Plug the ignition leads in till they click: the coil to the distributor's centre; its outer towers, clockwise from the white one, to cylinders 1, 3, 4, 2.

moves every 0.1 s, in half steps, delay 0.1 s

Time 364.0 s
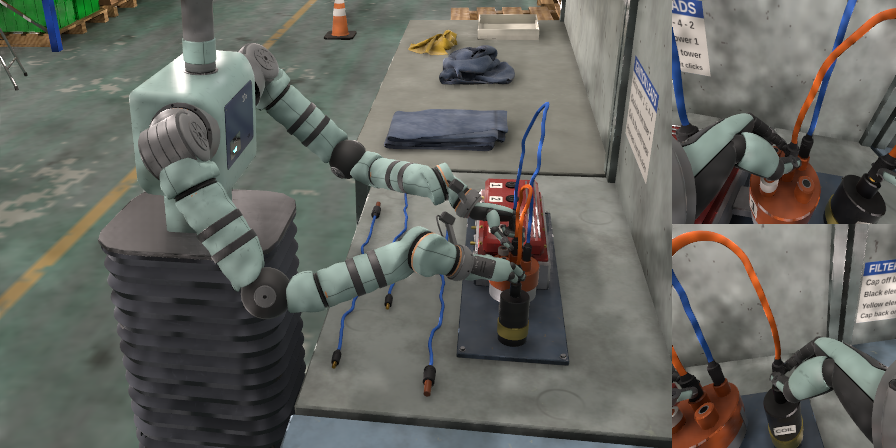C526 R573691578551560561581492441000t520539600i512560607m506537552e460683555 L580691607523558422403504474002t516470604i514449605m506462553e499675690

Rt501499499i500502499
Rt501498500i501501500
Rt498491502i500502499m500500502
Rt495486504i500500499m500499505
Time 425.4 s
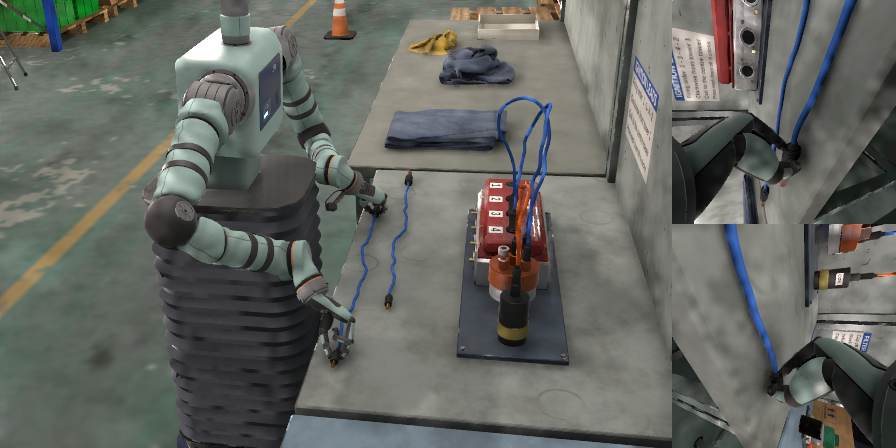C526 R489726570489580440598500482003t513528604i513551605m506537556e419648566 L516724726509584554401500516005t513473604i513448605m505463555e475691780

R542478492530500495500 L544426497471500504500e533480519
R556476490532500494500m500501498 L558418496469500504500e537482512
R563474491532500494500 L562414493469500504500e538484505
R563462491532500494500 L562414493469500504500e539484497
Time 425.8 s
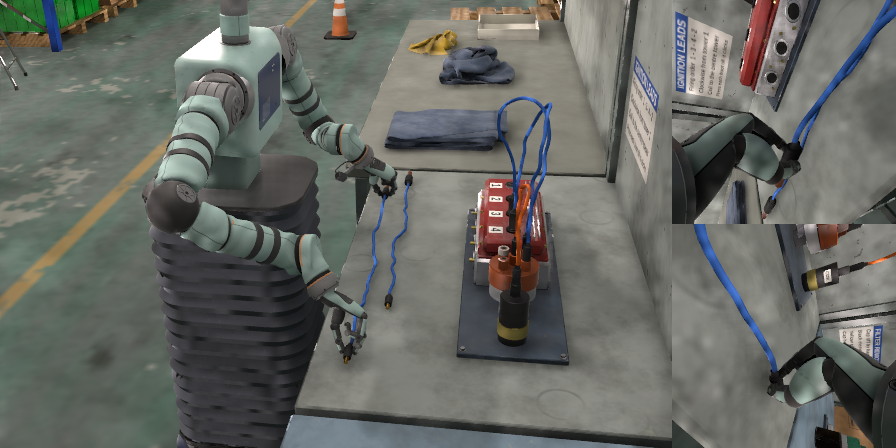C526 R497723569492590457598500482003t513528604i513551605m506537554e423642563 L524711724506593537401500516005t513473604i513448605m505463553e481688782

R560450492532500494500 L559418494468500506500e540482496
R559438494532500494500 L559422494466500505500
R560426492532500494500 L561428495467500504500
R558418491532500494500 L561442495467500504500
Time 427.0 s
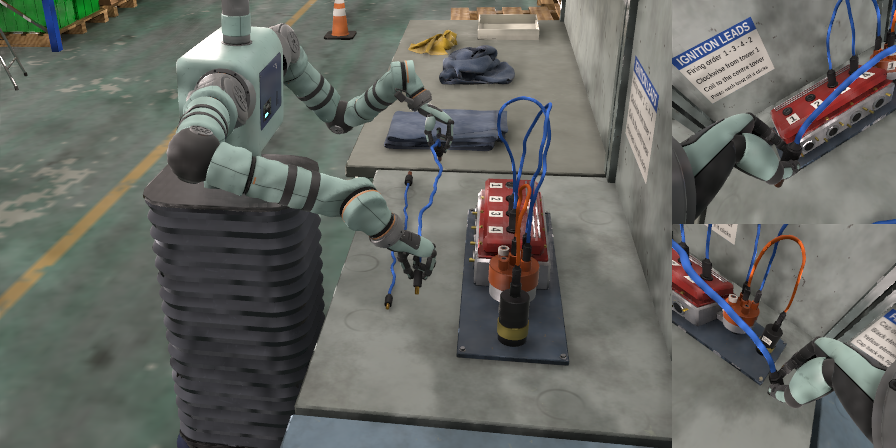C526 R529682572505594533599500483004t513528604i513551605m506538553e434618561 L556681716493591460401500517005t513473604i513448605m505463553e492682783

R507494548534500495500 L499500493466498505500
R514498547524512492500 L511492492474496503500
R521496547513524491500 L523482489487492500500e508508475
R521492547509530491500 L530480488489488499500
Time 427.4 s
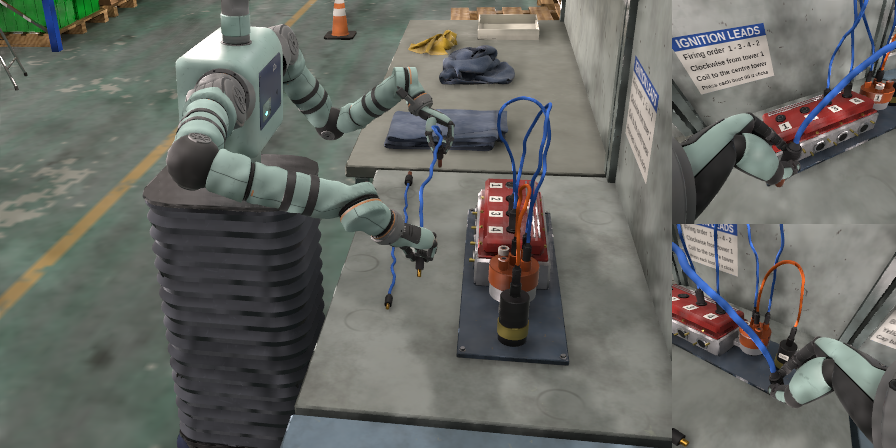C526 R531681581511586550598500479004t513528604i513551605m506538553e434621560 L556680714491581442401500516005t513473604i513448605m505463553e488685782

R519492543510532489500 L532484489489488499500
R519492543512530490500 L531486491489488499500
R518494540512532490500 L529488492489488499500
R519494534511534487500 L528490494489486499500
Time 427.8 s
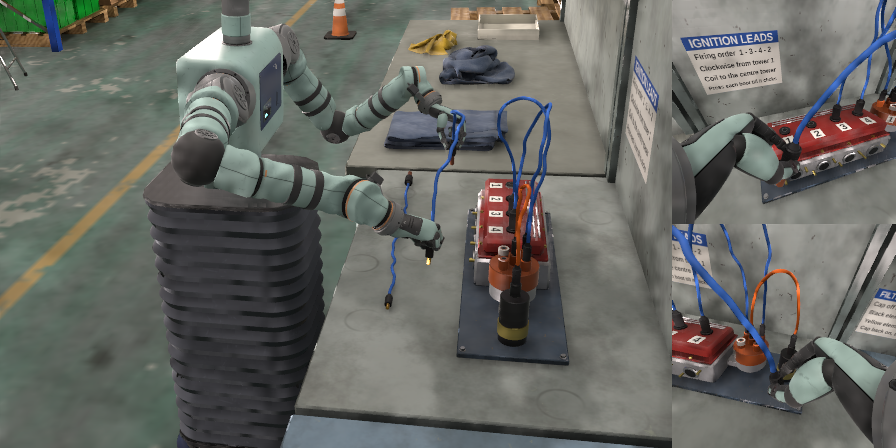C526 R537680591528581552591496458004t513528604i513551605m506538553e436620560 L564677711496576436400501507005t513473604i513448605m505463553e491685776

R521492529509534487500 L528492494489486499500
R522492527508534488500 L528496494489488499500
R521496529510534489500 L528496494490488497500
R521496529510534489500 L530496495489486499500
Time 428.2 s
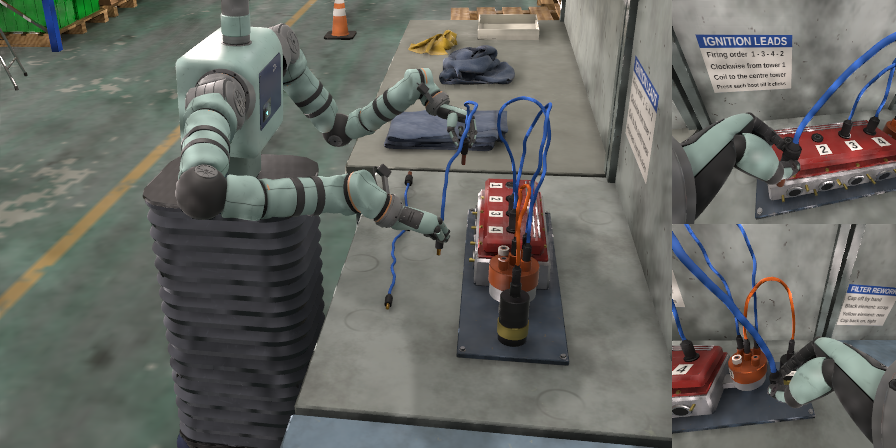C526 R542679597547574548577493436004t513528604i513551605m506538553e436638562 L571675709503571430400501497005t513473604i513448605m505463553e493686772

R524494528510534489500 L530498495489486499500
R525496526510534489500 L528500494489488499500
R528496525510532489500 L529500492489488499500
R530496526508532488500 L531500491489486499500
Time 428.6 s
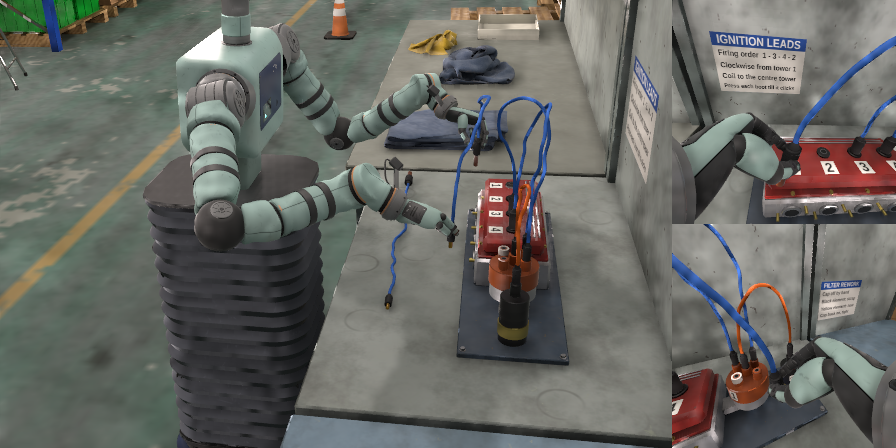C526 R548679602564566539557494418004t513528604i513551605m506538553e442657569 L578676707510565425401501488005t513473604i513448605m505463553e494686767

R530498524508534488500 L534502490490486497500
R535500524510534489500 L536506487490488497500
R539502524509532491500e553570587 L538508487491488500500
R547504523507530490500e553568600 L537508485494492499500
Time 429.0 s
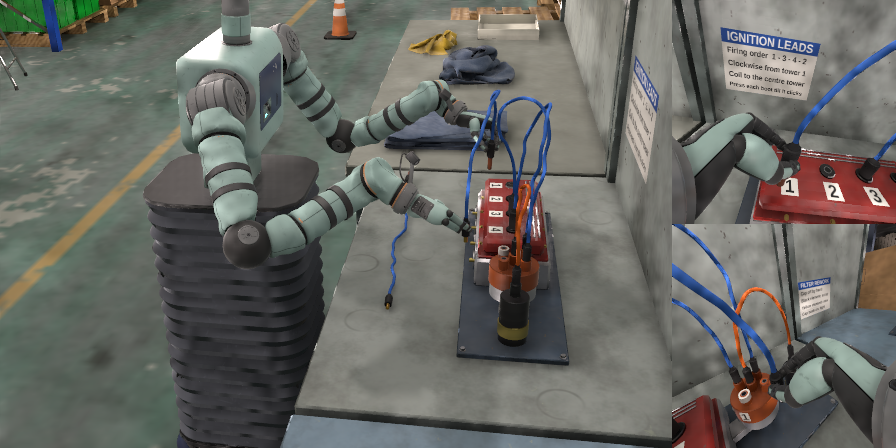C526 R557679607579557524531497405004t513528604i513551605m506538553e454676587 L587677704519558421403500477005t513473604i513448605m505463553e496686760

R552508521506526492500e552554602 L535508484
R555514521504514496500e547530580 L529508487
R555516516501504498500 L523506489
R544512511 L518504491
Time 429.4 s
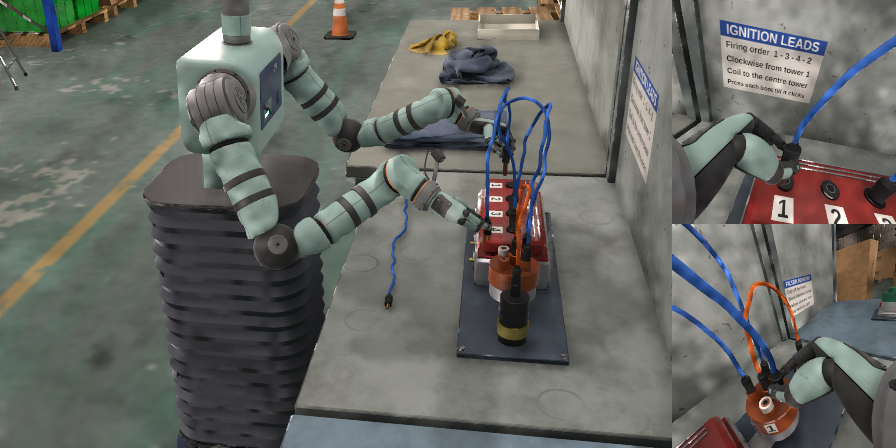C526 R568681611584553515517501401004t513528604i513551605m506538553e462684602 L595679701521557420403500475005t513473604i513448605m505463553e500684757

R531508504 L510502494
R515504501 L504498497
hold
L497496501
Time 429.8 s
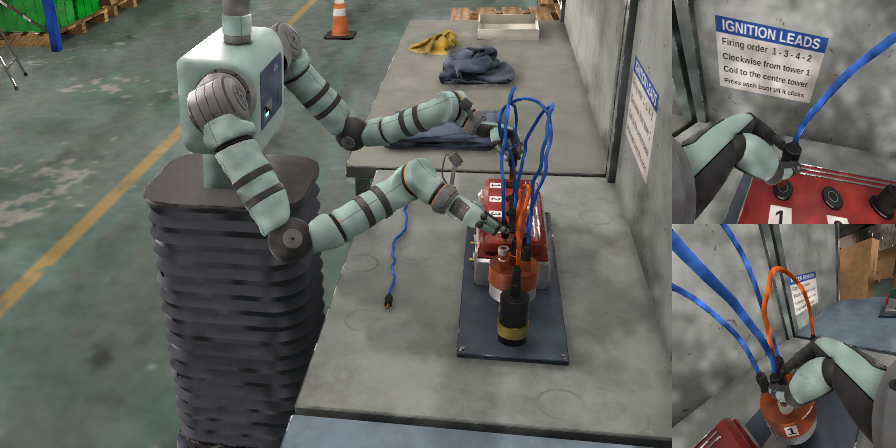C526 R576684613584553514517500401004t513528604i513551605m506538553e468682605 L598681699521557420403500475006t512474604i513447605m505463553e502682756

hold
hold
hold
hold
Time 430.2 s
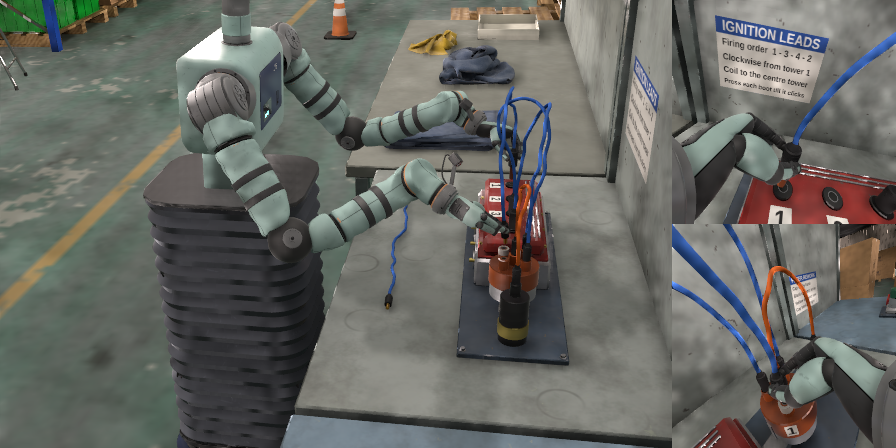C526 R576684613584553514517500401004t513528604i513551605m506538553e468682605 L598681699521557420403500475007t512474604i513446605m505463553e502683756

hold
R496496498 L496496498
hold
Rt503513496
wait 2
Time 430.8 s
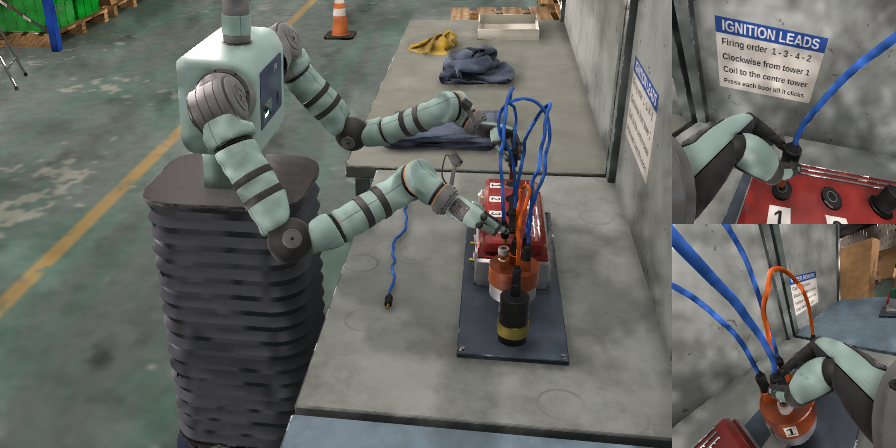C526 R576684612584553514517500401004t513528604i513551605m506538553e468682605 L598680699521557420403500475007t512475604i513446605m505463553e502683755

hold
hold
R494502499 L499502497
R492506498 L498506495e503498504
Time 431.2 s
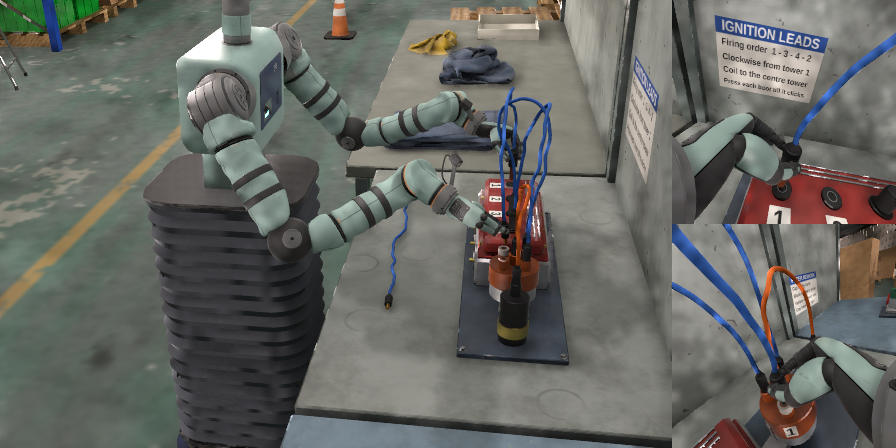C526 R576684612584553514517500401004t514528604i513551605m506538553e468682605 L598680699521557420403500475007t512475604i513446605m505463553e502683755

R494506499 L498506495
R496504500 L498504499
R498502499 L497502501
R500502500 L497504501
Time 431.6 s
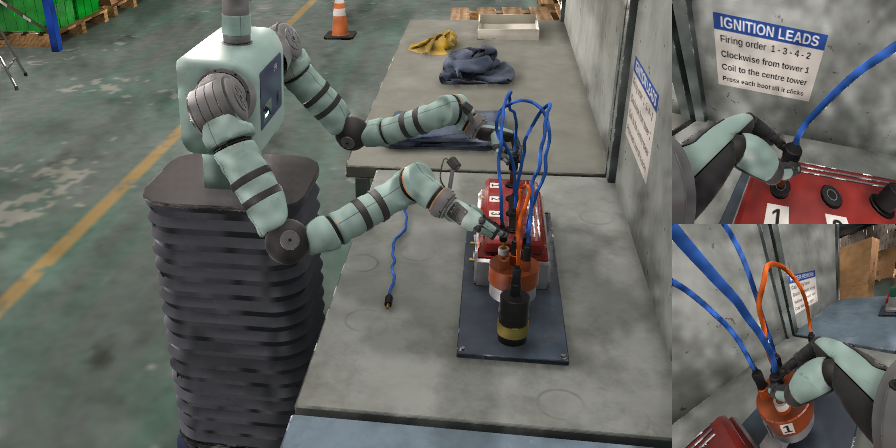C526 R575686612584553514517500401004t514528604i513551605m506538553e466683605 L598682698521557420403500475007t512475604i513446605m505463553e502683756

R499502502499500502500 L497504501497500501500
R499502502498500508500 L499504502
R502502501498500513500 L498504504496500500500
R505504503497500514500 L497508505493500501500
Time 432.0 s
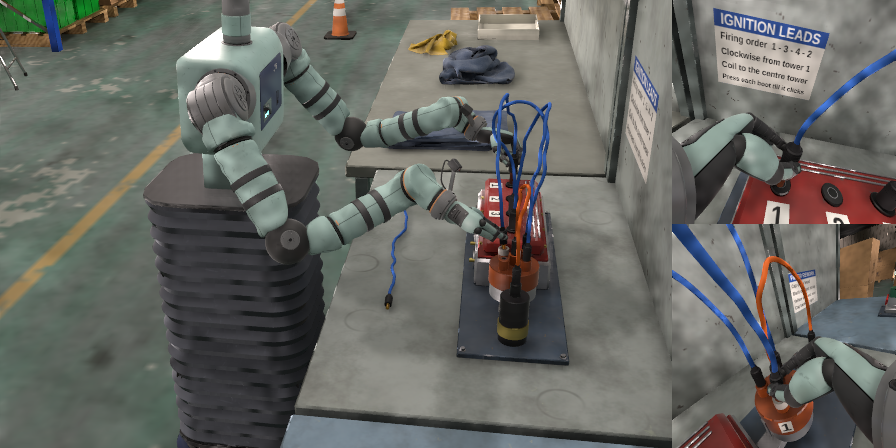C526 R575687612582555514517500401004t514528604i513551605m506538553e467683605 L598684698521556420403500475007t513475604i513446605m505463553e501683756

R503502504497500510500
R501502503t500513496
hold
hold
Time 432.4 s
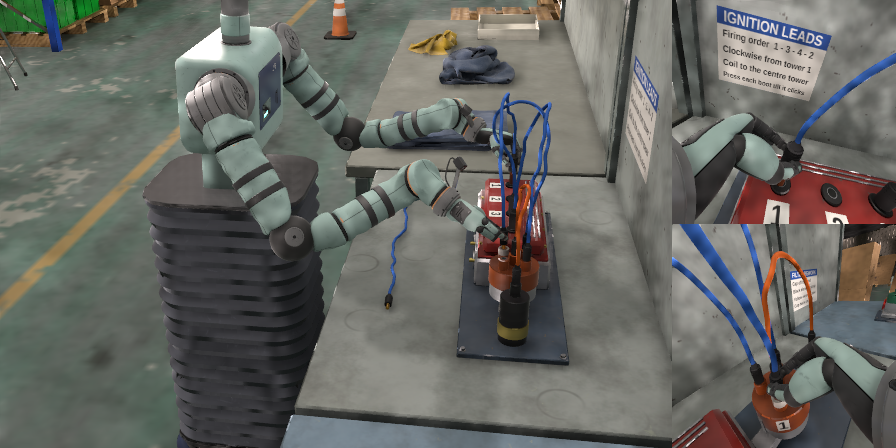C526 R575687612579560513517499401004t515528604i513551605m506538553e469682606 L598684699521553418403499475007t514475604i513446605m505463553e501683757

hold
L499498502
L499492502
L497486501500500500500
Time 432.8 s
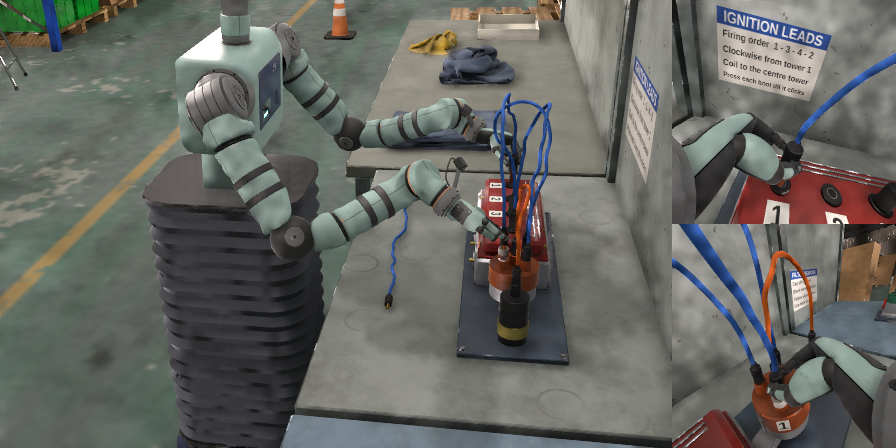C526 R575688612579561513517499401004t515528604i513551605m506538553e469682606 L598684699521553418403499475007t513475604i513446605m505463553e501683757

L498482499
L498486499
hold
hold
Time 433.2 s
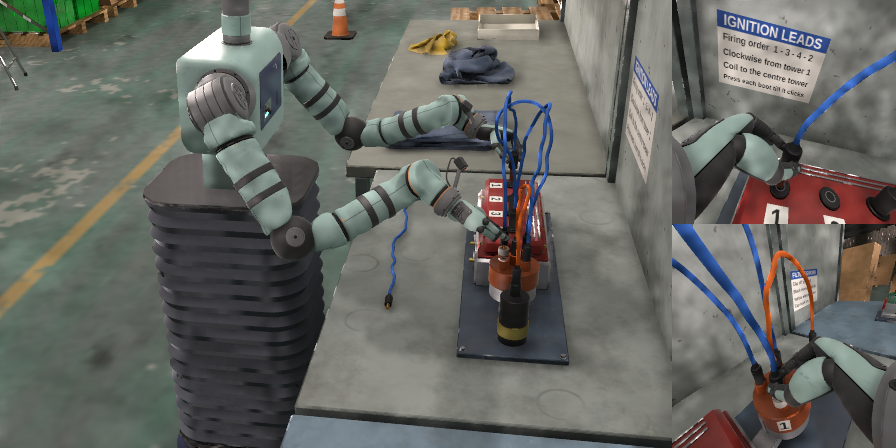C526 R575688612578561513517499401004t514528604i513551605m506538553e469682606 L598681699521553418403499475007t512475604i513446605m505463553e501683757

Rt499512496
hold
hold
L499500497
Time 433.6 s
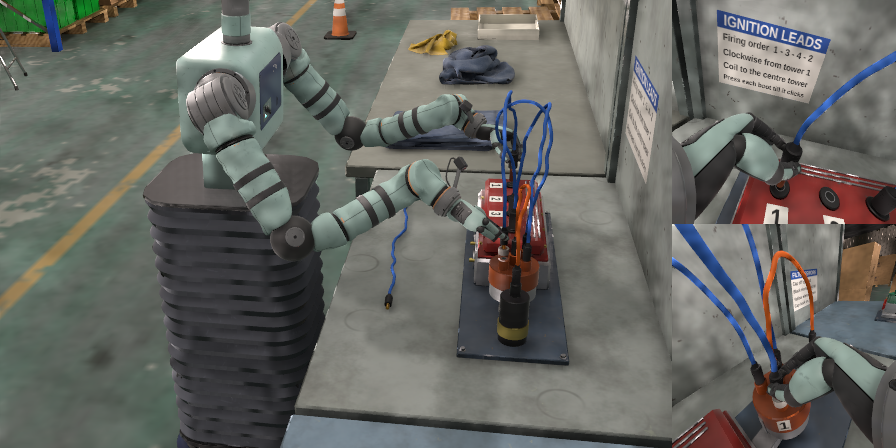C526 R575688612579561513517499401004t514528604i513551605m506538553e469682606 L598681699521553418403499475007t512475604i513446605m505463553e501683757

L500502496
L500502496
L499502497
L498502499
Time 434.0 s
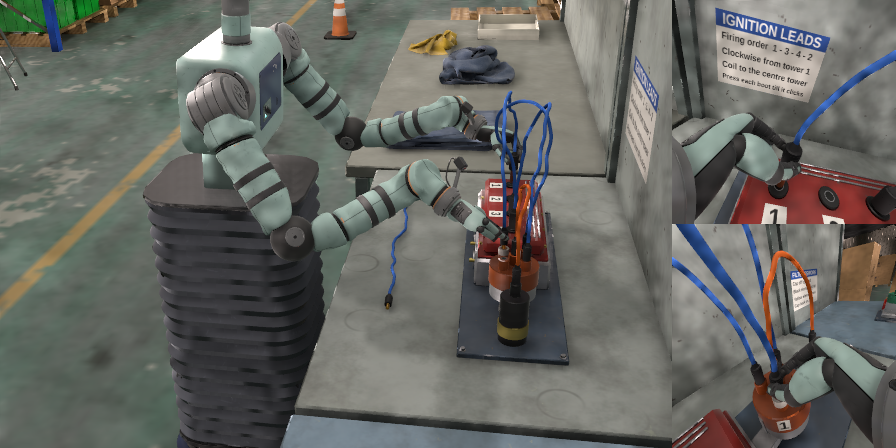C526 R575688612579561513517499401004t514528604i513551605m506538553e469682606 L598682698521553418403499475007t512475604i513446605m505463553e501683756

L497504501
L499504502498500499500
L499504502496500500500
L498506504494500499500
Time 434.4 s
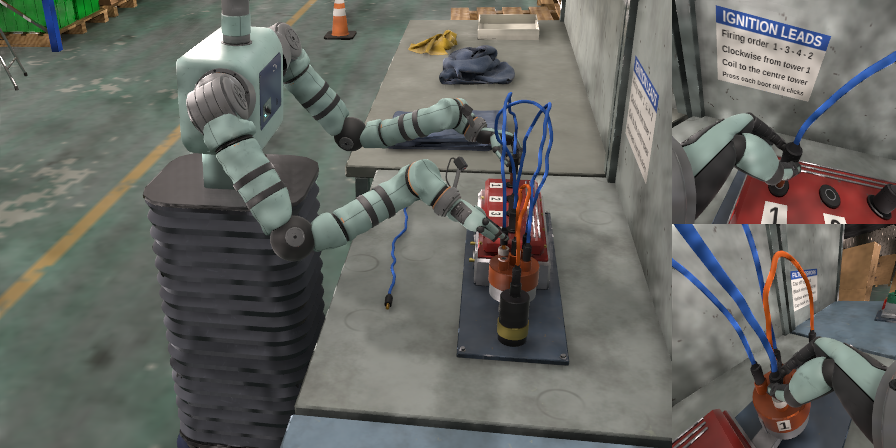C526 R575688612579561513517499401004t514528604i513551605m506538553e469682606 L598684698521552417403499475007t512475604i513446605m505463553e501683756

L497506505494500499500
L498504504496500498500
L499500502498500499500
hold
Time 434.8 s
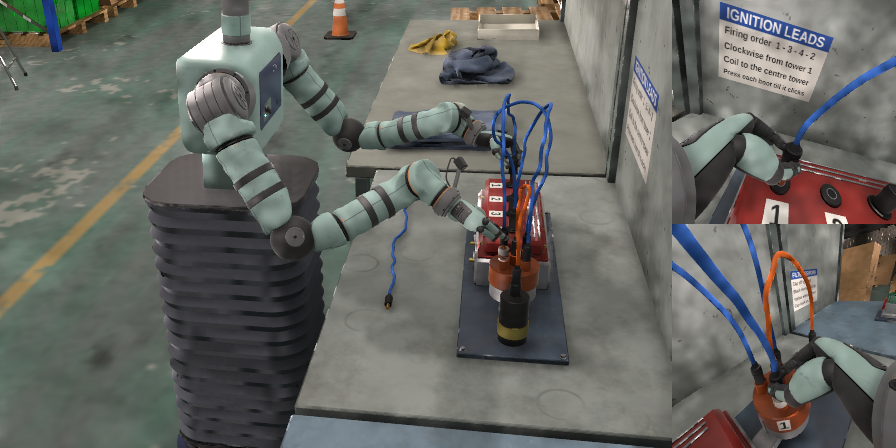C526 R575688612579561513517499401004t514528604i513551605m506538553e469682606 L598685699521549416403499475007t512475604i513446605m505463553e500684757

hold
R502502501500500504500t499516494i503483493 L498500499t503482494i503518493m500499500
R502502501501500507500t501527487i506473485m500500501 L497504501498500499500t505472487i506528486
R501506503t502533482i507467480 L498512499t505466482i507534481
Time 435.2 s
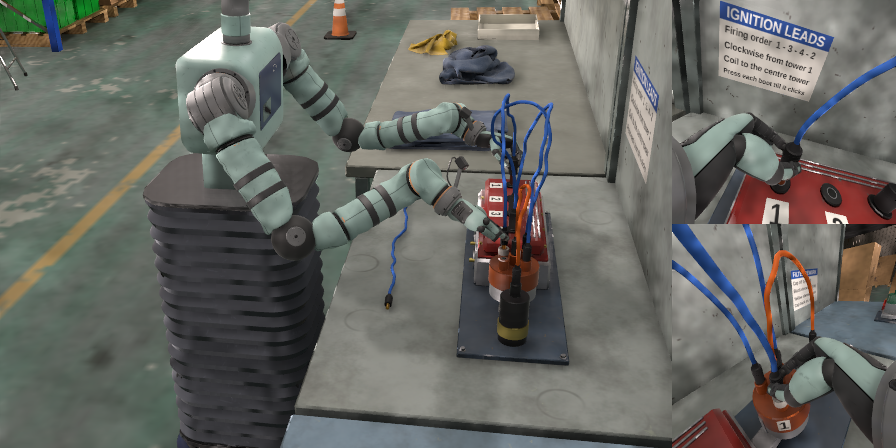C526 R576688612577562513517500401003t514528604i513550605m506538553e470682607 L598686699521549416403499475007t513475604i513447605m505463553e500684757

R501512503t503533482e504498497 L496516498t505465482i507533481
R501516503i507467480m500500499e502498496 L496520498t505465481i508534480
R501516503 L496528498
R502520501t504533482 L499532497i507535480
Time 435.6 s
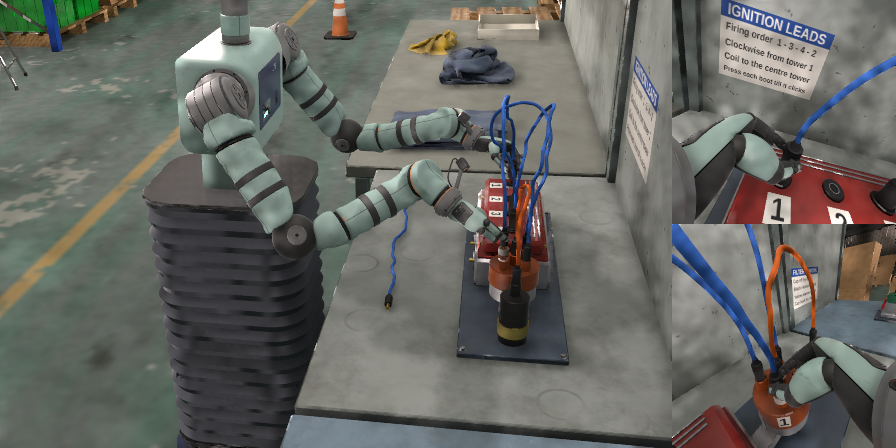C526 R576689613577562513517500401002t513529604i514550605m506538553e471682607 L597689699522548415403499475006t514473604i513447605m505462553e499685757

R502524501 L499534497
R503526499 L501536498
R505526498 L502536496
R507526499 L503534495
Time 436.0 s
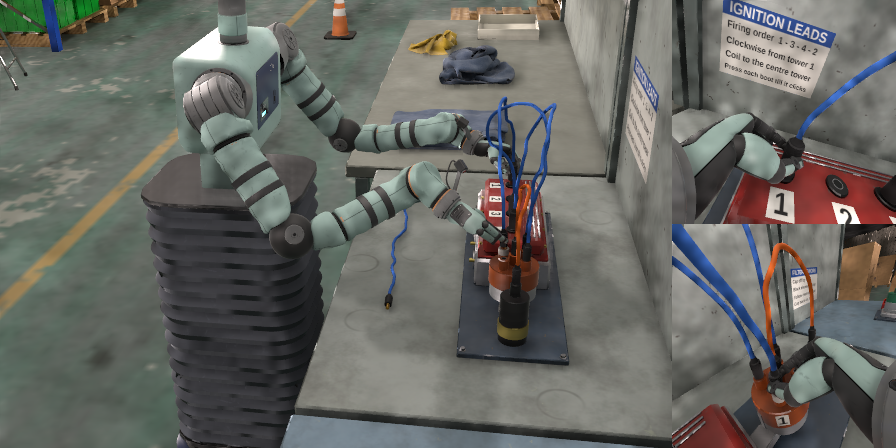C526 R575690612578562513517499401002t515529604i514550605m506538553e470682607 L597692699522548415403500475006t518472604i514446606m505462553e498685757

R507522499
L500516496
hold
hold
hold
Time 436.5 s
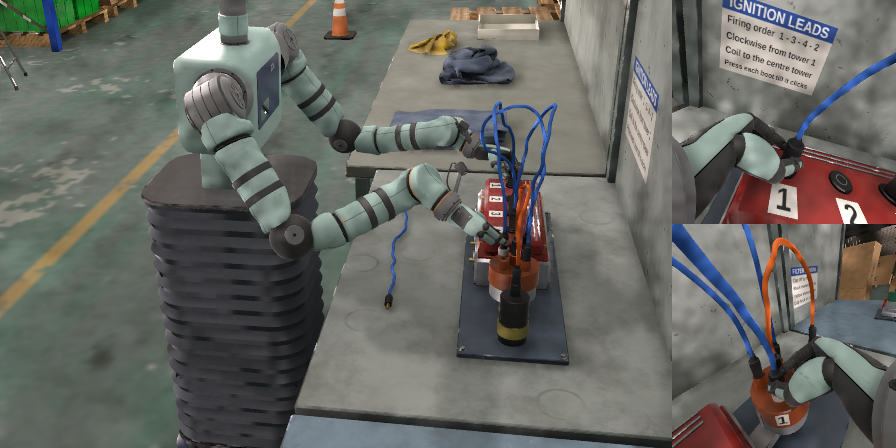C526 R576691612577562513517500401002t516529604i514550605m506538552e470682606 L597693699522548415403500475006t518472604i513446605m505462553e498685757

R502512501 L500508496
R502504501 L499502497499500502500
R500498500500500500500 L498498499
R497492501t503533481 L497492501500500500500
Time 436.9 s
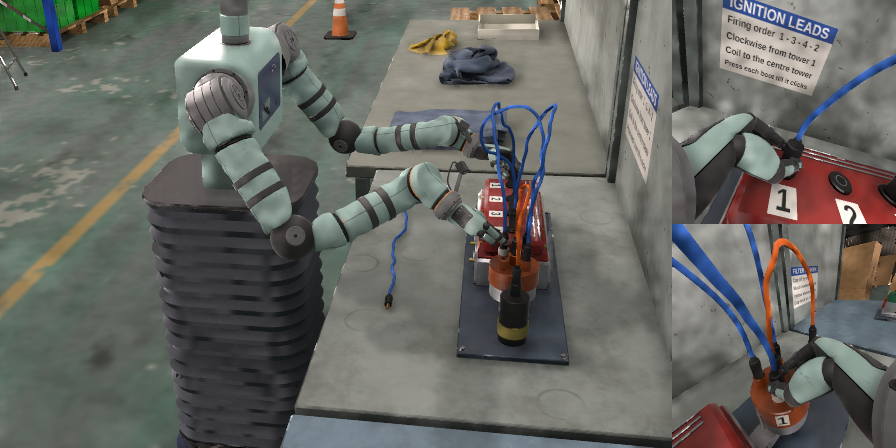C526 R576690612577562513517500401002t514529604i514550605m506538552e470682607 L598693699522547415403500475006t517473604i513446605m505462553e498686757

R497492501
hold
hold
Rt502518493i503481492 Lt501481493i504520493
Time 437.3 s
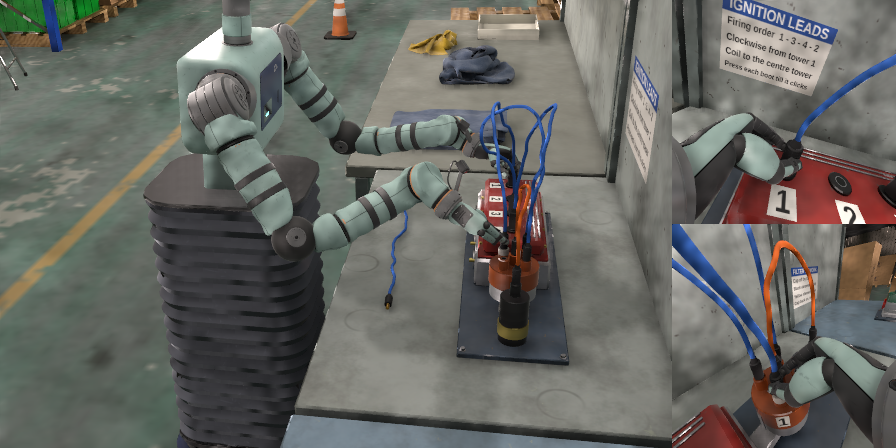C526 R576690612577562513517500401002t513529604i513550605m506538552e470682607 L598693699522547415403500475006t516473604i513446605m505462553e497686757

Rt501500500i500499500 Lt501500500i500501500
Rt500499500i499501500 Lt500501500i499499500
Rt500499500i498501500 Lt500501500i499499500
Rt500499499i499501499 Lt500501499i500499499
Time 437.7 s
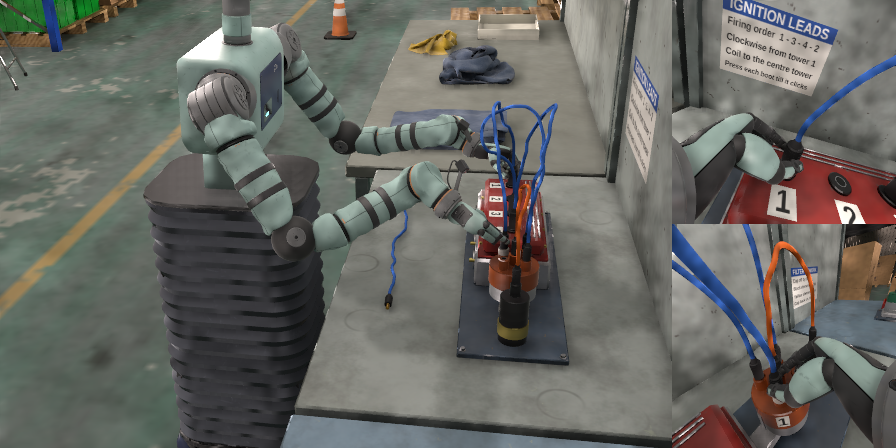C526 R576689612577562513517500401006t513527604i514553606m506538552e469682607 L598692699522547415403500475010t516475604i512443606m505462553e497686757

Rt500498499i499502499 Lt500502499i500498499
Rt500494500i499505500m500499504 Lt499508500i500494499m500501503
Ri499505500m500500505 Lt498507501m500501506
Rt500496501i500503500m499500506 Lt498505501i500498500m500501506
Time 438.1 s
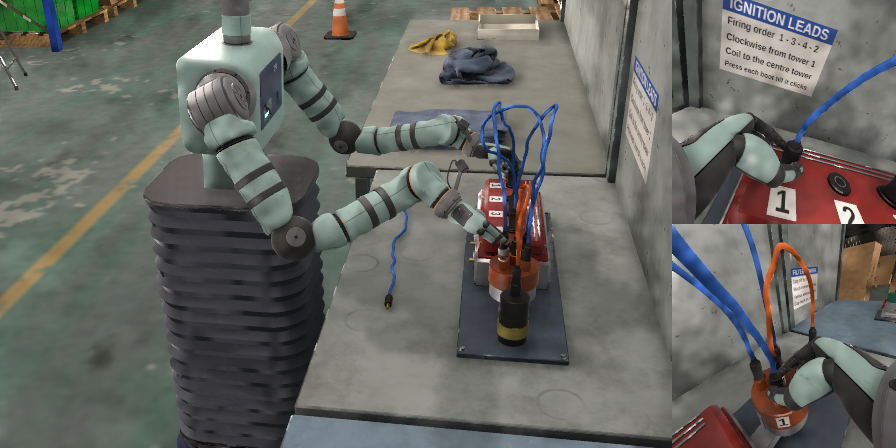C526 R576689612577562513517500401010t513523604i513556605m506537554e469682607 L597692699522547415403500475015t515479604i513440605m505463555e497686757

R497498501m499500505 Lm500500505
R489492499m500500504 L496492509t499500500m500500504
R472480497m500499503e487504491 L490484524
R458470499497498501500m500500502e478506487 L479476541
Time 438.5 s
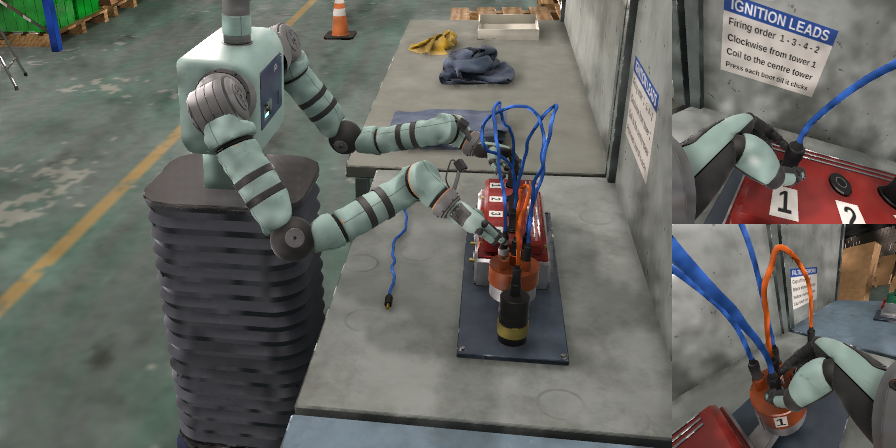C526 R574689612577562513517500401014t513521604i513558605m505537560e469683607 L597692700522547415403500475019t514482604i513439605m505464561e497686758

R447470503493496505500e472508488 L468474555t499500500
R444476505487490512500m500500501 L455474558509502500500
R447482507482486518500 L445478555522506500500
R454488511478482522500t500499500i500501500 L444482550530506502500t500501500i500499500
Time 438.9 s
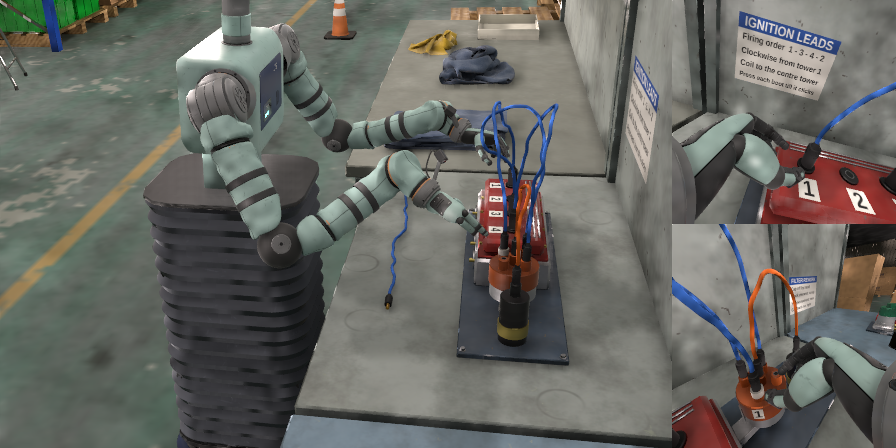C526 R563683612573568513523494403014t513521604i513558605m505536562e463684604 L589687712522552417403501475018t513482604i513439605m505464562e492688767

R460494513478482522500 L445486542535506502500
R462496513478482522500e492494485 L448490537535508502500
R462498513478482522500e495494484 L450492533534508504500t500501500
R465498512478482522500 L452492529535506502500
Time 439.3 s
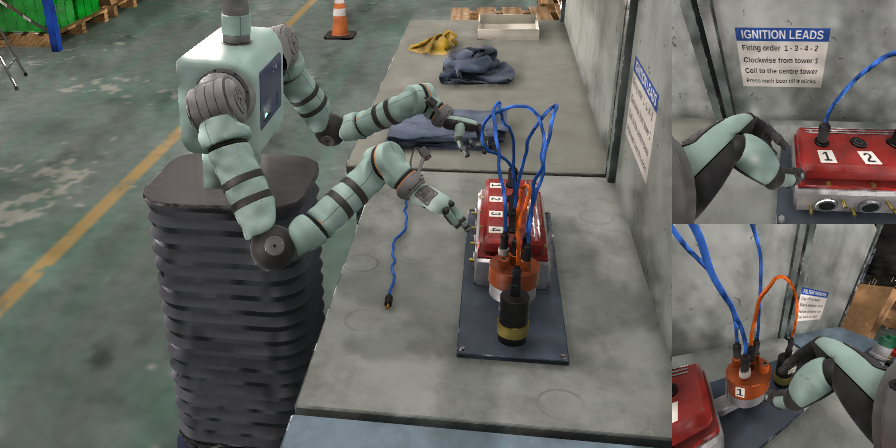C526 R552683615557582508539481410015t513520604i513559605m505536562e459684600 L576685723517573434402506482020t513483604i513438605m505464562e487687779

R465500512478482522500 L453492530535506502500
R467502513479482523500 L458492530534506504500
R470504512479482523500 L460496531535508502500
R470504512477482524500 L462498530535508502500
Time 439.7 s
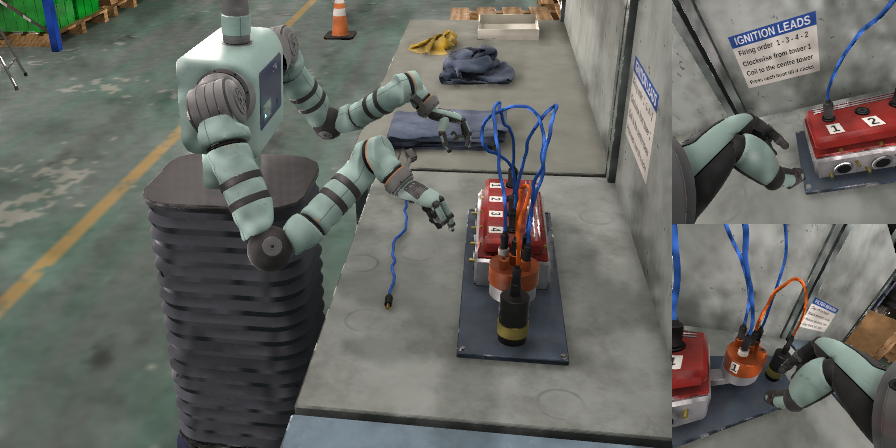C526 R546684617543590501553476419015t513520604i513559605m505536562e458684599 L568684729514587452401508487020t513484604i513438605m505464562e486685785

R470506512478482522500e500494491 L464500531534506504500
R470508510478482522500 L466504532534506504500
R470510510478482522500 L466506532535506502500
R472514511478482522500 L470508534535506502500
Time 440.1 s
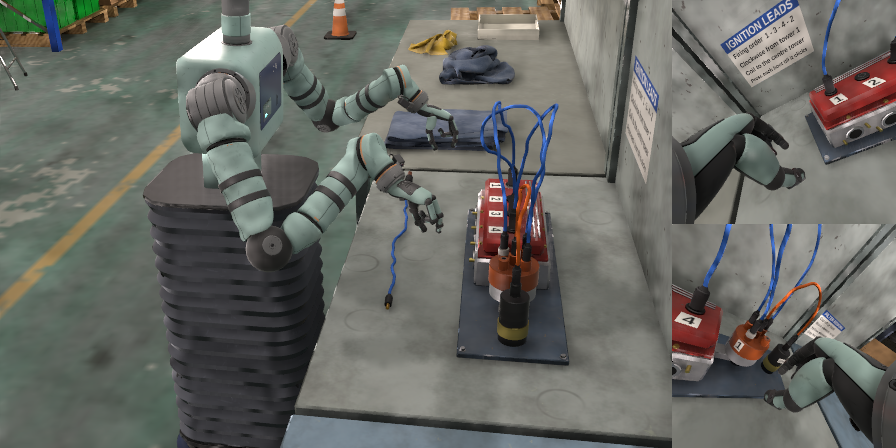C526 R539686619528595489568473432015t513520604i513559605m505536562e458683598 L560686737511596476401509494020t513484604i513438605m505464562e485681791

R472514511479482523500 L473510536534506504500
R473514509479482523500 L475514537534506504500
R473518509478482522500 L477516538533506501500
R473520509478482522500 L477518538533506501500
